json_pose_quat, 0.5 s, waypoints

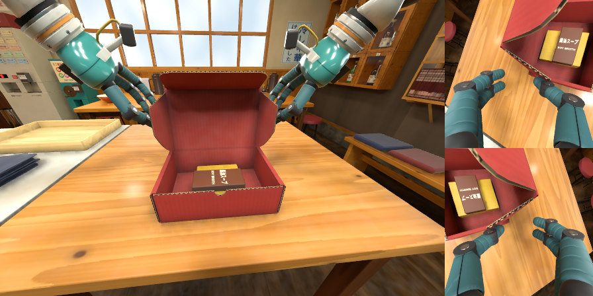R 523 -190 179, 44 38 -81, 89 -31 34, 47, tips 0 -33 146, 12 31 147, -12 31 147. L 540 96 181, 39 -44 -81, -92 -20 -34, 47, tips 0 33 146, 12 -31 146, -12 -31 146. Base. Head -9 29. Camera 198 -14 266, 87 -13 -48, -15 -99 0
{"right": {"position": [0.523, -0.190, 0.179], "rotation": [0.013, -0.749, -0.588, -0.305], "gripper": 0.047, "thumb": [0.000, -0.033, 0.146], "index": [0.012, 0.031, 0.147], "middle": [-0.012, 0.031, 0.147]}, "left": {"position": [0.540, 0.096, 0.181], "rotation": [0.034, 0.710, -0.632, 0.308], "gripper": 0.047, "thumb": [0.000, 0.033, 0.146], "index": [0.012, -0.031, 0.146], "middle": [-0.012, -0.031, 0.146]}, "base": [0.000, 0.000, 0.000], "head": [-0.151, 0.497]}

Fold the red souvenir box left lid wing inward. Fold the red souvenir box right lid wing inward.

{"right": {"position": [0.519, -0.161, 0.182], "rotation": [0.083, -0.629, -0.717, -0.291], "gripper": 0.048, "index": [0.012, 0.032, 0.146], "middle": [-0.012, 0.032, 0.146]}, "left": {"position": [0.533, 0.069, 0.183], "rotation": [0.100, 0.584, -0.752, 0.290], "gripper": 0.048}}
